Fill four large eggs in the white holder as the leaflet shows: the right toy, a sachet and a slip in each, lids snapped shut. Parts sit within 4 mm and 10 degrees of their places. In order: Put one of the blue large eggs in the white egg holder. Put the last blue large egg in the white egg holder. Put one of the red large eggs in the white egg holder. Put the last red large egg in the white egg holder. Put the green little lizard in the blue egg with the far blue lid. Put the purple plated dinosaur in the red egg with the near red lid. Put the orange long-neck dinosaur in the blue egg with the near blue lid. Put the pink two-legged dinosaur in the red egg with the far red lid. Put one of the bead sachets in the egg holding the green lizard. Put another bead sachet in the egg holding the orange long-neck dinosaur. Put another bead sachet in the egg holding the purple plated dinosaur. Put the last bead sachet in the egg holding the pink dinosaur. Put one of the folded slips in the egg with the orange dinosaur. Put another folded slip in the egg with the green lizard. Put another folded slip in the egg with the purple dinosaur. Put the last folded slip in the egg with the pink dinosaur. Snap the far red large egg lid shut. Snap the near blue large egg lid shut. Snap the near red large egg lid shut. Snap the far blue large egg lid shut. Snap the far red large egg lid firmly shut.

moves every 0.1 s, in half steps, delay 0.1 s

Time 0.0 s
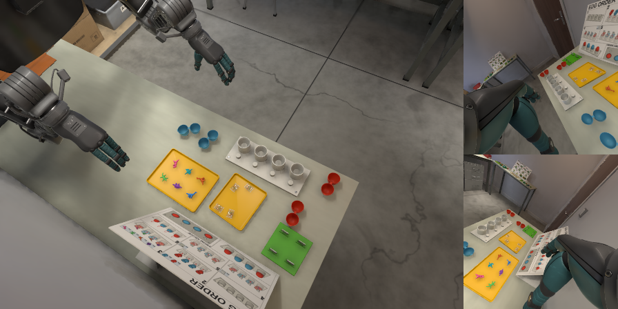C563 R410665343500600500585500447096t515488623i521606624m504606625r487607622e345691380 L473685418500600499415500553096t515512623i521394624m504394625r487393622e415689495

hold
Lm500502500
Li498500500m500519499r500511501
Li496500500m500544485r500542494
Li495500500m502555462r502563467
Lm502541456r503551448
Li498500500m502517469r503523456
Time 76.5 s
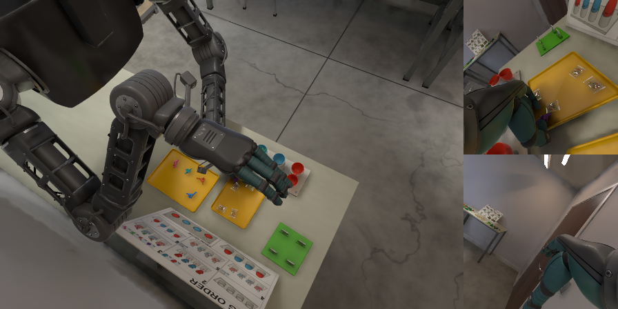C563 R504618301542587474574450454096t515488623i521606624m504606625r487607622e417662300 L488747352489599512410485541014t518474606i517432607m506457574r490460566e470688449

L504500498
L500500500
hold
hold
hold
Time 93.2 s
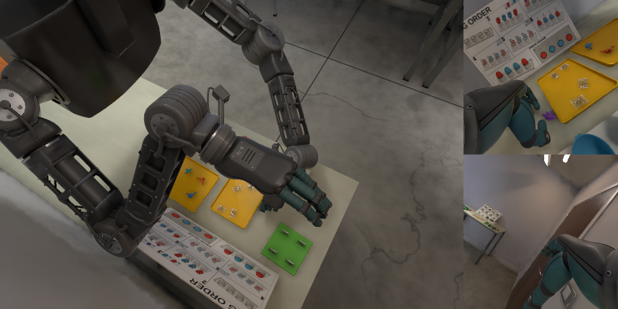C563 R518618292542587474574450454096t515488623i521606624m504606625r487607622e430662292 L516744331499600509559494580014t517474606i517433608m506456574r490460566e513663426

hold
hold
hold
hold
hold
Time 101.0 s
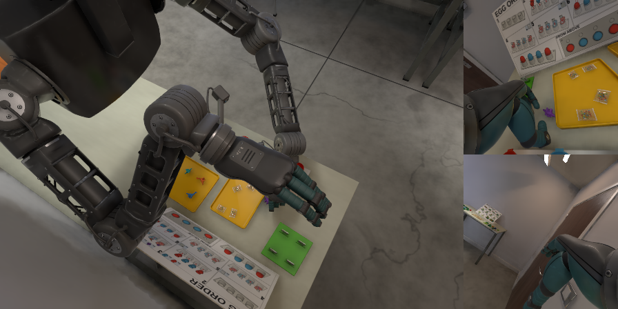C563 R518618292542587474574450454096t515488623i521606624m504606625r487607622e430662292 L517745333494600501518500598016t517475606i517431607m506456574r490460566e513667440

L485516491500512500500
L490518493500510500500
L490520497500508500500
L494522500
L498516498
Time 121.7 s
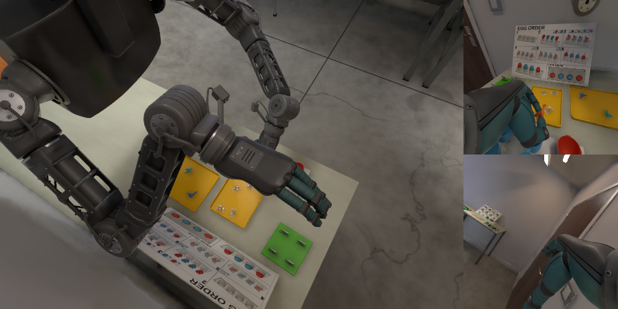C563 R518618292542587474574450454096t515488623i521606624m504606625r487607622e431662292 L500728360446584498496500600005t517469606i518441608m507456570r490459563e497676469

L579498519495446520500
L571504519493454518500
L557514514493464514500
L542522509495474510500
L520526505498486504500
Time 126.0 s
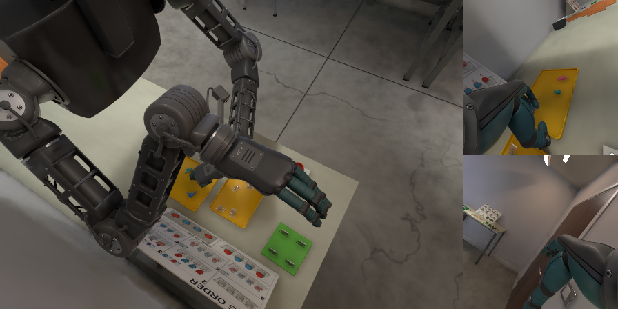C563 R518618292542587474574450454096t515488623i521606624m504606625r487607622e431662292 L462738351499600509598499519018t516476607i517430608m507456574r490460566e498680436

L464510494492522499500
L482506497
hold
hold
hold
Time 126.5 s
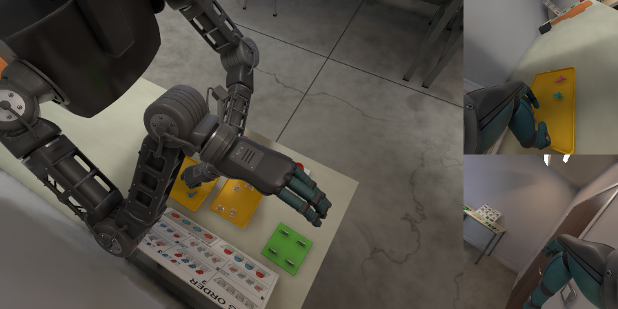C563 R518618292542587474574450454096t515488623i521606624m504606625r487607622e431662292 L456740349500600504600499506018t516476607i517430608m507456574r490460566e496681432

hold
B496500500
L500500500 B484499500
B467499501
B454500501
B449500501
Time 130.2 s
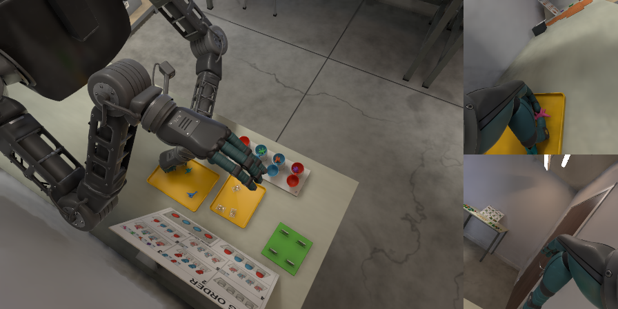C563 R494618307542587474574450454096t515488623i521606624m504606625r487607622e407662306 L431750369500600504600500506005t517468606i518441607m506456574r490460566e470683450

Lt500496500i500504500
Li501505500
Lt500501500i500501500
Lt500500499i500501499m500500499r500500499
Lm500500497r500500497
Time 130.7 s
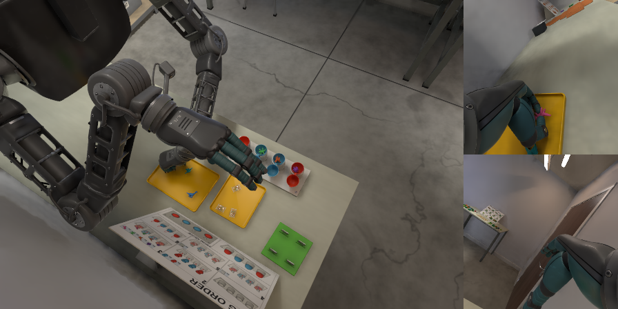C563 R494618307542587474574450454096t515488623i521606624m504606625r487607622e407662306 L431749369500600504600500506001t517466606i519445608m506456574r490460566e470683450

Lt500497499i500502500
Lm500500497r500500497
Lm500500497r500499497
Lm500500497
hold
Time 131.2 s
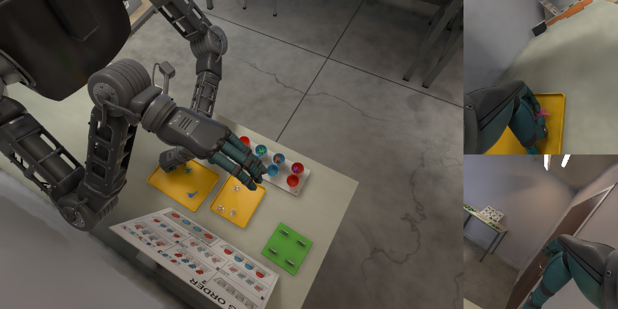C563 R494618307542587474574450454096t515488623i521606624m504606625r487607622e407662306 L431750369500600504600500506000t517465606i519445608m507456570r490459562e470683450

L502500500
L502496500t500499500
L500490500m500500501r500500501
L500484500500498500500
L502474500502492500500t501499499
L508466501506486500500i500501499m500500501
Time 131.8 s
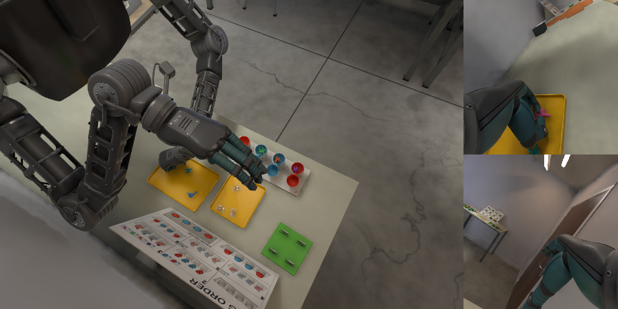C563 R494618307542587474574450454096t515488623i521606624m504606625r487607622e407662306 L431748369500600504600499506000t517466607i519445608m507456569r490459562e470682451

L520462503510476503500
L530460504512468503500r500501501
L544462507514458505500
L554468507516450507500m500500501
L559474510518446507500
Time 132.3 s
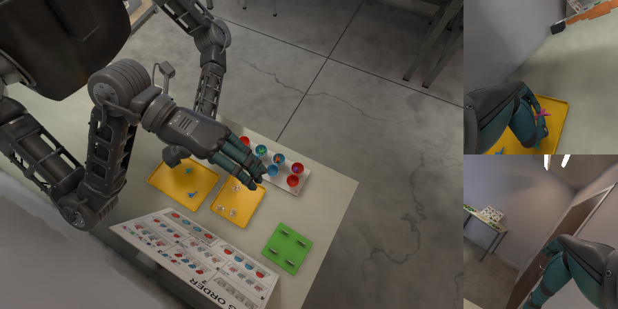C563 R494618307542587474574450454096t515488623i521606624m504606625r487607622e407662306 L437738370496599513595500531000t518465606i519445608m507456570r490460563e474681456

L560478508517446509500
L560482508517446511500
L557486510515446513500
L555488512513446515500
L555490512511446515500
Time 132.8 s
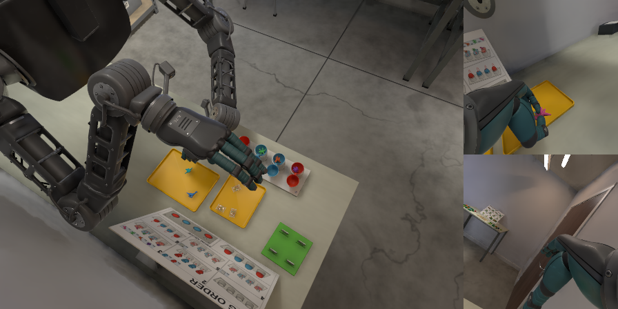C563 R494618307542587474574450454096t515488623i521606624m504606625r487607622e407662306 L452732373477595522568500573000t518465606i519445608m507457571r490460563e475679467

L557490512509444517500
L557490512507444516500
L557492514507446518500
L555494516505446518500
L559494516503446518500
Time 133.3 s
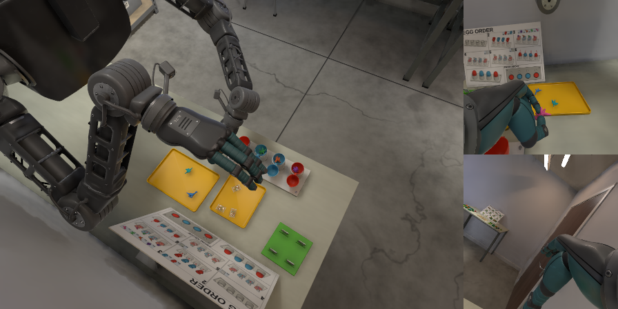C563 R494618307542587474574450454096t515488623i521606624m504606625r487607622e407662306 L466729376453588511524500597000t518465606i519445608m507457571r490460563e474677479

L559494516499446518500
L563496516497446520500
L563498518497446520500
L563502518495450516500
L559506516495456514500
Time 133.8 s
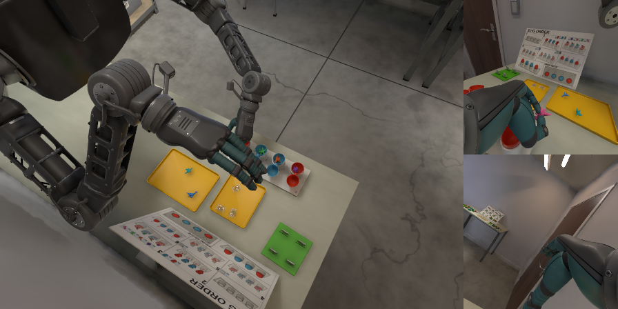C563 R494618307542587474574450454096t515488623i521606624m504606625r487607622e407662306 L480728379440579487479500598000t518465606i519445608m507457571r490460563e469676491

L545514513495464512500
L533522510495472508500
L516526505498484504500
L504526500
L500518498
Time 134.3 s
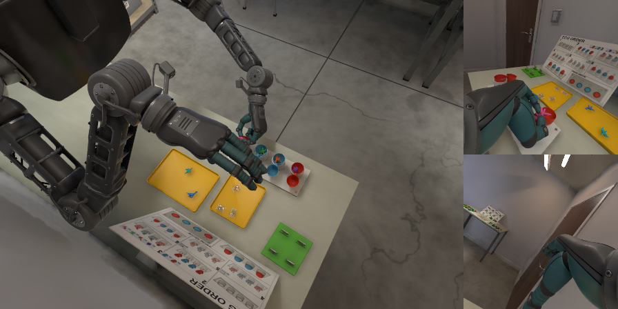C563 R494618307542587474574450454096t515488623i521606624m504606625r487607622e407662306 L493731382440571463447500585000t518465606i519445608m507457571r490460563e464676495

L500512500t499499500
Lt500499500i500501500
Lt500501500i500499500
Lt501504501i500497500
Lt500506501i499495500
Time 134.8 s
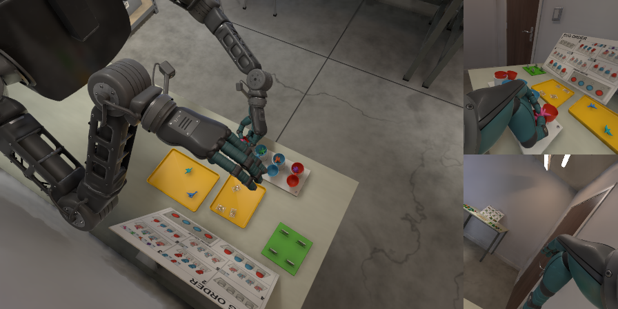C563 R494618307542587474574450454096t515488623i521606624m504606625r487607622e407662306 L493734381440571463447500585000t518466606i519444608m507457571r490460563e463677494

Lt499510501i498488500m500500502r500500502
Lt499506500
Lt499503499m500500502r500500502
Lm500500502r500500502
hold
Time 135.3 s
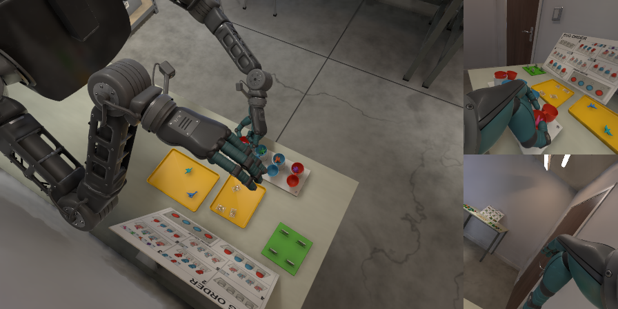C563 R494618307542587474574450454096t515488623i521606624m504606625r487607622e407662306 L493734381440571463447500585016t517475607i517432608m507457573r490460565e463677494

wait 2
L500492500
L500480498t500501500i500499500
L501468490502502496500
L500462476505504490500
L495470446509510483500
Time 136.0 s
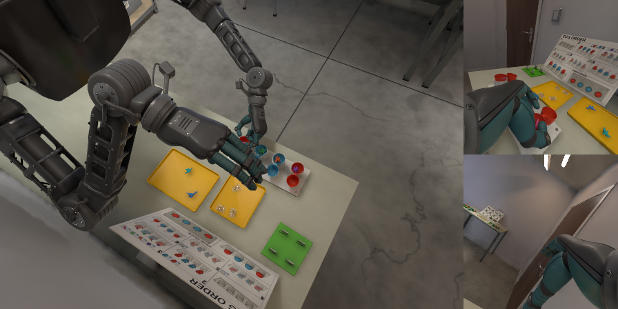C563 R494618307542587474574450454096t515488623i521606624m504606625r487607622e407662306 L493731381441572464447500585017t517476606i517431608m507457574r490460566e465676494

L491488415516514473500
L487508387519518461500
L486526379521520455500
L487540397519518459500
L491548423512514467500
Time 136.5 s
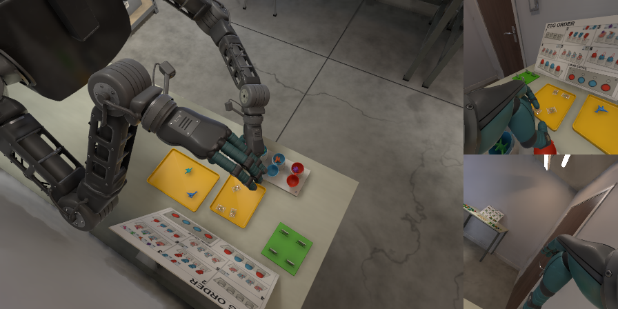C563 R494618307542587474574450454096t515488623i521606624m504606625r487607622e407662306 L492729361456587479458501591018t517476606i517430608m507457574r490460566e473679475

L495548460507510478500
L497540482505506486500
L500522496
hold
hold
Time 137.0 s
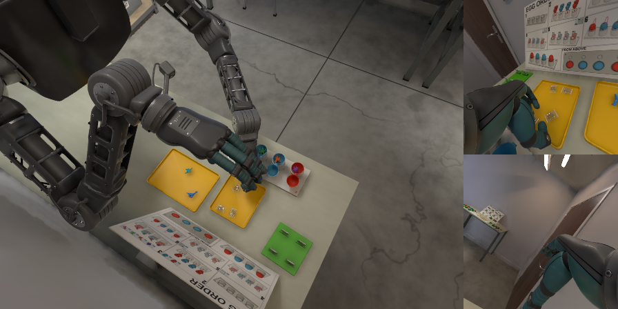C563 R494618307542587474574450454096t515488623i521606624m504606625r487607622e407662306 L490740347475597492468500595018t517476606i517430608m507457574r490460566e472681461

L500500500
L498502498i500501499
L491508491500498500500t500497499i500503498m500500499r500500499
L481516483t500499500i500501500m499500500r501500500
L479526483500496500500t500498500i500502500m500500499r500500499
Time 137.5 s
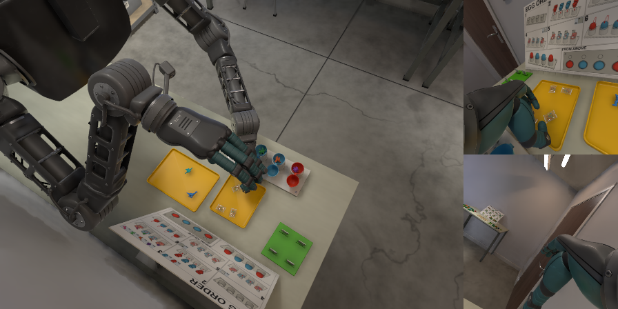C563 R494618307542587474574450454096t515488623i521606624m504606625r487607622e407662306 L489741346476597491467500594016t517475606i517432607m507457574r490460566e472682461

L485534487t500498500i500502500m500500497r500500497
L491532491t500501500i500500501m500500501r499500500
L496526496t501500500i500499500
L500518498r500500502
L500512500
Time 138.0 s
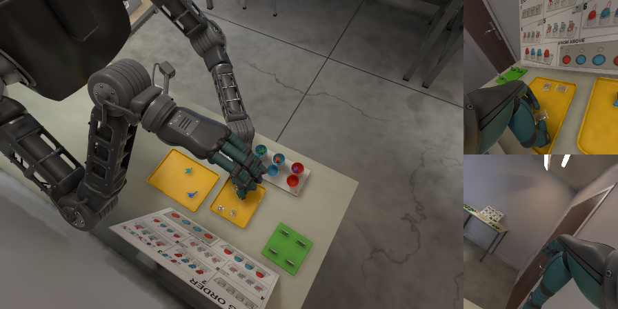C563 R494618307542587474574450454096t515488623i521606624m504606625r487607622e407662306 L486749343476597491466501594015t517474606i517432608m506457574r490460565e469684457

hold
Lt499500500
Lt499495501i500504501
hold
Li500505500
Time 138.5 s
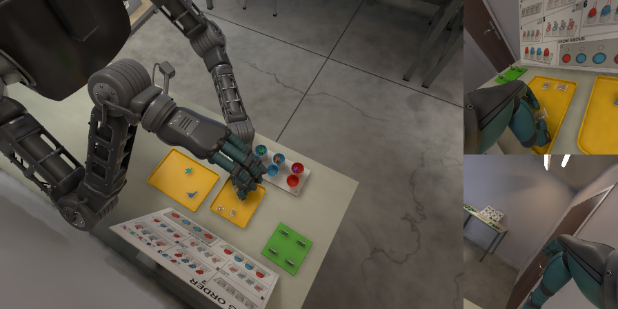C563 R494618307542587474574450454096t515488623i521606624m504606625r487607622e407662306 L486750343476597491466501594012t517472606i517434608m506457574r490460566e468684456

L500504502t500498500i501505500
Li501505500
Lt500499500i501505500
Lt500501500i500501499m500500499
Lt500499499i500501498m500500497r500500497
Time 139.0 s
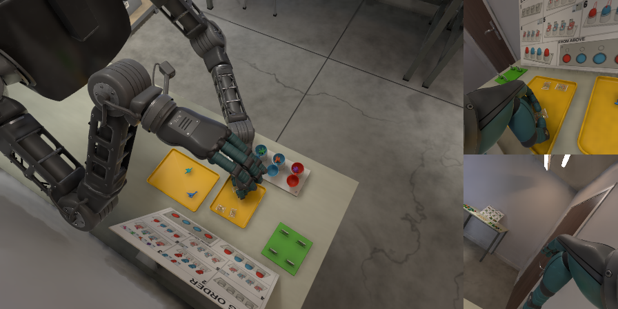C563 R494618307542587474574450454096t515488623i521606624m504606625r487607622e407662306 L486749343476597490465501594006t518469606i518440608m506457574r490460566e468684456

hold
Lt500497499i500504499m500500497r500500497
Lm500500497r500500497
Lt500498500m500500497
Lm500500497r500499498
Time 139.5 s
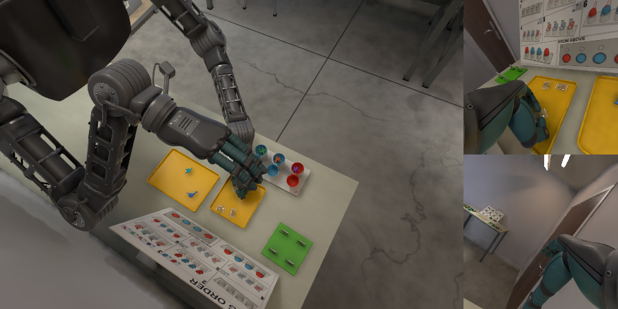C563 R494618307542587474574450454096t515488623i521606624m504606625r487607622e407662306 L486750343476597491466501594005t518468606i518440607m506457570r490460561e468684457

Lm500500497r500499498
hold
hold
L500500500
L500496500i500502499m500499501
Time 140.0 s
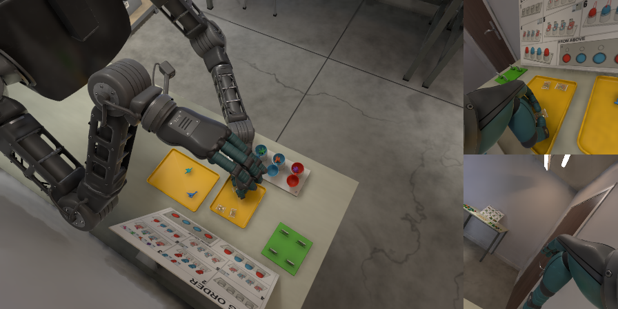C563 R494618307542587474574450454096t515488623i521606624m504606625r487607622e407662306 L486750343476597491466501594004t518468606i518440608m506457566r490459559e468684457

L500490500t499500499r500500501
L500482502500498500500m500500501
L502472502500496502500t500500499m500500501
L502460504498494506500i500501500r500500501
L509446509495490514500m500500501
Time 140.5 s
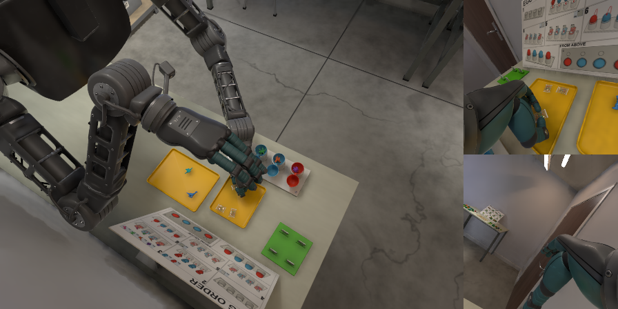C563 R494618307542587474574450454096t515488623i521606624m504606625r487607622e407662306 L486746344476597490464500593005t517468606i518440607m506456567r490459560e469684458

L517436521491484519500
L533432542486476527500m500500501
L548438563482470533500
L559456578478466535500
L563474584476466533500r500500501
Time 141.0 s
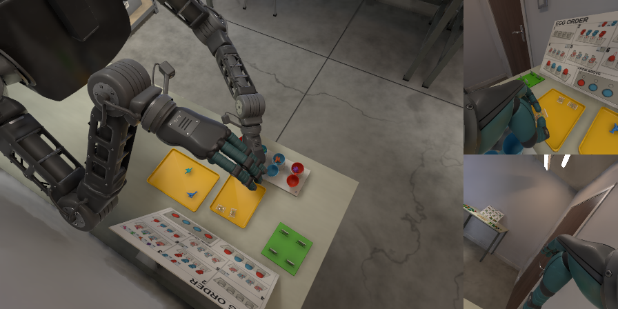C563 R494618307542587474574450454096t515488623i521606624m504606625r487607622e407662306 L494728353458586472445501584005t518468606i518440608m506456569r490459561e470682470

L563492582478470529500
L557502576478474525500
L544518557483480519500
L528532538489488511500
L511532517494494506500
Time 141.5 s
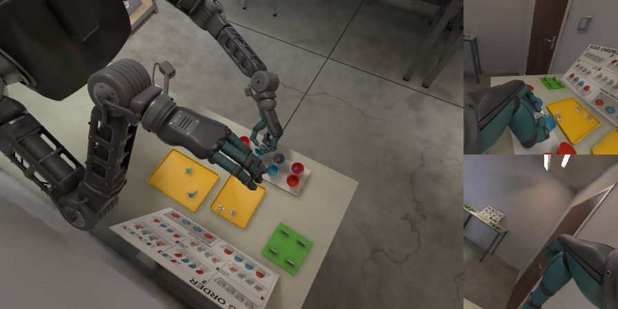C563 R494618307542587474574450454096t515488623i521606624m504606625r487607622e407662306 L508728372451569447427500568006t518468606i518440608m506456569r490459562e465680487

L504526504
L500518500
L500512498
L500506500i500501500
L500502500t500501500i500499500
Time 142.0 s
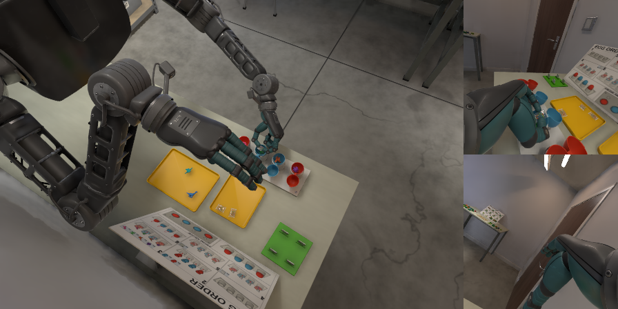C563 R494618307542587474574450454096t515488623i521606624m504606625r487607622e407662306 L509733373450567445426500567006t518468606i518440608m506456569r490459562e463681486

Lt500504500i500497500
Lt499506500i499495500
Lt499507501i499491499m500500502r500501502
Lt499504501i499493500m500500504r500501503
Lm500500504r500501503
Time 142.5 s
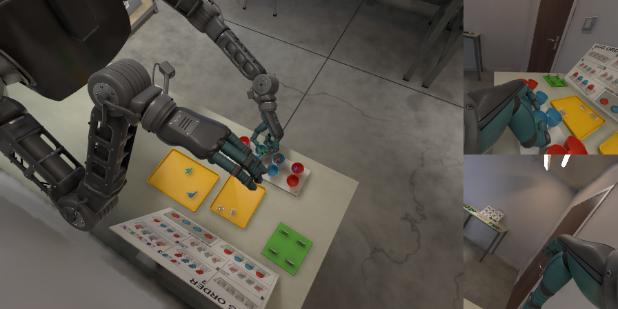C563 R494618307542587474574450454096t515488623i521606624m504606625r487607622e407662306 L509734373450567445426500567014t517474606i517434608m506456569r490459562e463681486

Li500499500m500500503r500500502
hold
Lm500500501r500500501
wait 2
L500490500
L498480498
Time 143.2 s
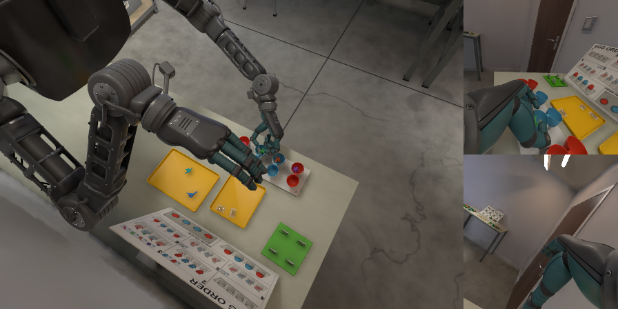C563 R494618307542587474574450454096t515488623i521606624m504606625r487607622e407662306 L509734373450567445426500567018t517476607i517430608m506456574r490460566e463681486

L495470490502500496500
L487468477506498494500
L473482450513498489500
L459502423519498483500
L448516404525498478500
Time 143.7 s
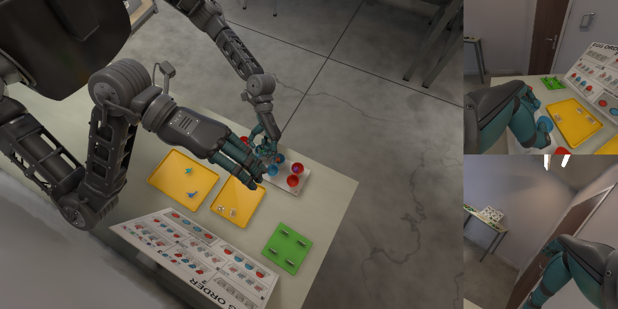C563 R494618307542587474574450454096t515488623i521606624m504606625r487607622e407662306 L506728368454572448425500566018t517476607i517430608m506456574r490460566e464681486

L445526396530496474500
L445532396532494472500
L445534396532494472500
L450532407528496476500e481510393
L459528421523496481500e494498409
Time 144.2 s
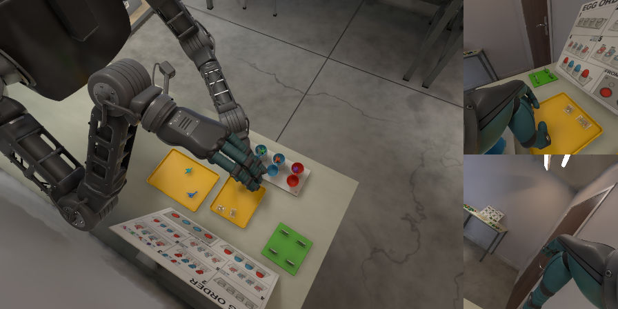C563 R494618307542587474574450454096t515488623i521606624m504606625r487607622e407662306 L491735339475592470423500564018t517476607i517430608m506456574r490460566e458689459

L473522446515498485500e492494431
L478516463509500491500e489496453
L487510481504500496500
hold
hold
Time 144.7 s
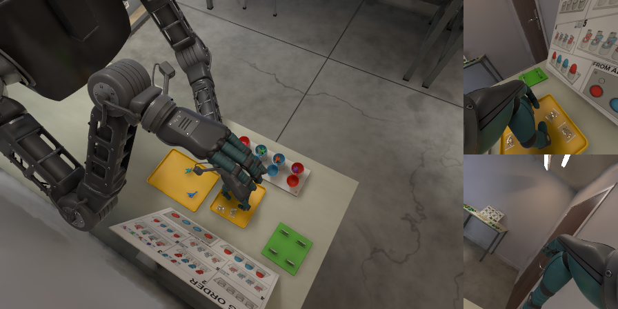C563 R494618307542587474574450454096t515488623i521606624m504606625r487607622e407662306 L485740327484597479422501563018t517476607i517430608m506456574r490460566e456689443

hold
L497506490500510500500t500503500i500497500
L493510480500520500500
L494512476500524500500
L495516482500524500500
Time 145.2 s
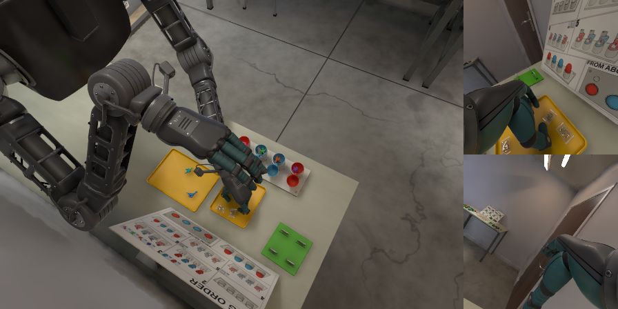C563 R494618307542587474574450454096t515488623i521606624m504606625r487607622e407662306 L485741326483597481427501568021t517478607i517428608m506456574r490460566e457688442

L495522486500520500500
L497526488500516500500
L497528492
L498524496
L498518500
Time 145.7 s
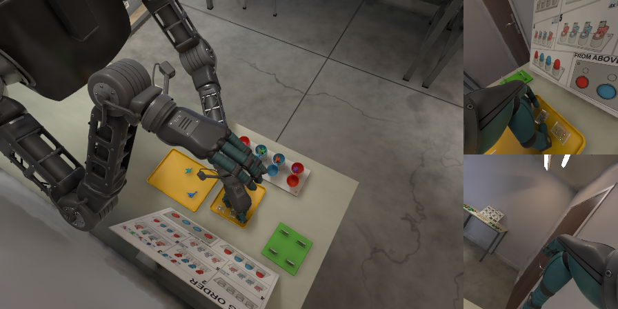C563 R494618307542587474574450454096t515488623i521606624m504606625r487607622e407662306 L483748322481597484439501579022t517479607i517427608m506456574r490460566e461685437

L500512500
hold
hold
Lt500495500i500505500
hold
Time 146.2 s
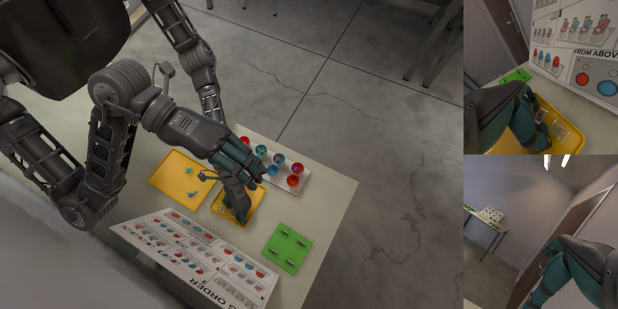C563 R494618307542587474574450454096t515488623i521606624m504606625r487607622e407662306 L483749322480597484439501579022t517479606i517428608m506456574r490460566e460685437

L500504500500502500500i500505500
Li501505500
L500504502500500500500i501505500
Lt500498500i501505500
Lt500497500i500505500
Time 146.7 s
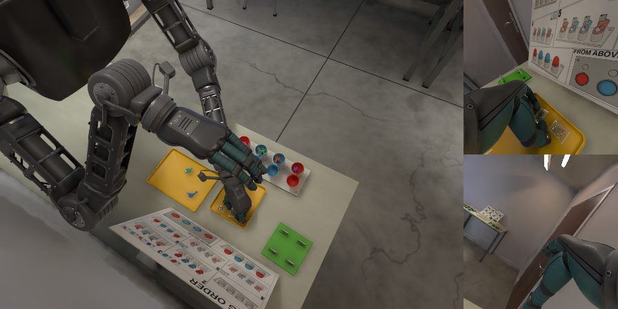C563 R494618307542587474574450454096t515488623i521606624m504606625r487607622e407662306 L483749321480597484439501580013t518474606i518436608m506456574r490460566e461685437

Lt500496500i500505500
Lt500496500i500505500
Li501505500
Lt500499500i501501499
L498504502t500498499i501502498m500500497r500500497
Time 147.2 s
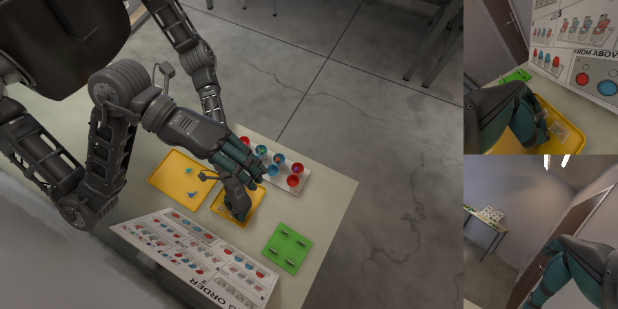C563 R494618307542587474574450454096t515488623i521606624m504606625r487607622e407662306 L484749321480597484439501580007t518470606i518441608m506456574r490460566e460685437

Li500502498
Lt500497499i500504499m500500497r500500497
Lm500500497r500500497
hold
Lm500500497r500499498
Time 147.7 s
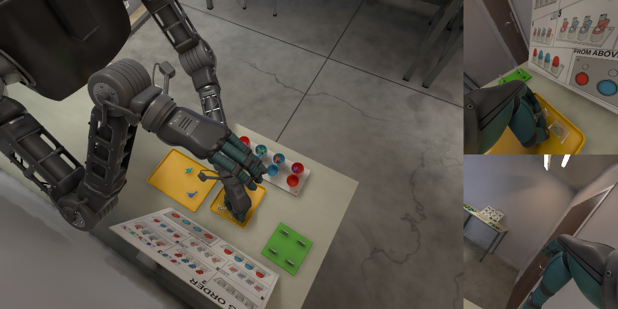C563 R494618307542587474574450454096t515488623i521606624m504606625r487607622e407662306 L483749322480597484439501580005t518469606i518441608m506456570r490460561e460685437

hold
L498500500t500499499m500500498r500499499
L498498500
L500490500i500503499m500500501
L500482502t499500499i500502499r500500501
